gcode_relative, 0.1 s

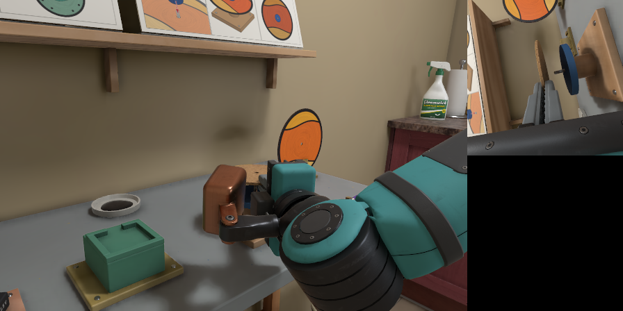R 435 275 98, 96 -29 -4, -3 1 -100, 3. Camera 38 544 265, 86 -45 -25, -46 -89 2

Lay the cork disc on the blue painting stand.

G91 G1 X0.5 Y0.2 Z-1.6 A0.0 B0.0 C0.0 S0.1
